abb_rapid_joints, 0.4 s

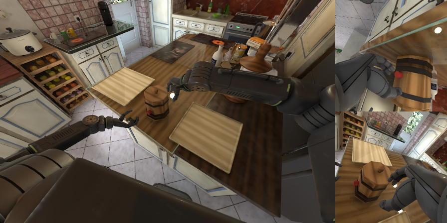R joints 93 17 -92 103 61 -55 65, 489 121 255, -4 23 -97, 82 57 10, 46, tips 13 10 104, 20 69 105, 6 68 105, -9 34 55, -18 33 50. L joints -35 61 6 107 140 -35 132, 425 322 97, 92 -38 10, 21 68 70, 40, tips 12 -13 105, 20 -65 105, 5 -65 106, -8 -34 55, -18 -33 50. Torso joints 871. Base. Head 18 52. Camera 124 24 614, 58 19 -79, 31 -95 0
T_ROB_R: MoveAbsJ [92.5,17.2,-92.1,103.1,60.8,-54.6,65.3], vmax, fine, tool0;
T_ROB_R: g_MoveTo 46.3;
T_ROB_R: Set_thumb [12.8,9.6,104.4];
T_ROB_R: Set_index [20.2,68.6,105.5];
T_ROB_R: Set_middle [5.5,68.4,105.3];
T_ROB_R: Set_ring [-8.6,34.3,55.0];
T_ROB_R: Set_little [-17.7,33.0,49.6];
T_ROB_L: MoveAbsJ [-34.5,60.9,6.5,106.8,139.8,-34.9,131.5], vmax, fine, tool0;
T_ROB_L: g_MoveTo 39.7;
T_ROB_L: Set_thumb [12.2,-12.9,104.7];
T_ROB_L: Set_index [19.7,-65.2,105.1];
T_ROB_L: Set_middle [5.2,-65.3,105.6];
T_ROB_L: Set_ring [-8.4,-34.0,55.2];
T_ROB_L: Set_little [-18.1,-33.1,49.7];
Set_torso [871.0];
Set_base [0.0,0.0,0.0];
Set_head [17.9,52.1];

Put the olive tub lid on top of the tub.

T_ROB_R: MoveAbsJ [92.7,17.8,-92.1,103.8,61.6,-54.9,64.5], vmax, fine, tool0;
T_ROB_R: g_MoveTo 46.6;
T_ROB_R: Set_thumb [12.9,10.4,104.4];
T_ROB_R: Set_index [20.2,69.3,105.7];
T_ROB_R: Set_middle [5.5,68.2,105.3];
T_ROB_R: Set_ring [-8.7,34.2,55.1];
T_ROB_R: Set_little [-18.0,33.0,49.0];
T_ROB_L: MoveAbsJ [-34.6,60.9,6.5,106.9,139.8,-34.8,131.6], vmax, fine, tool0;
T_ROB_L: Set_thumb [12.3,-12.9,104.7];
T_ROB_L: Set_index [19.5,-64.4,105.1];
T_ROB_L: Set_middle [5.2,-65.3,105.5];
T_ROB_L: Set_ring [-8.5,-33.5,54.9];
T_ROB_L: Set_little [-17.9,-33.1,49.8];
Set_base [0.0,-0.2,0.0];
Set_head [17.8,52.0];
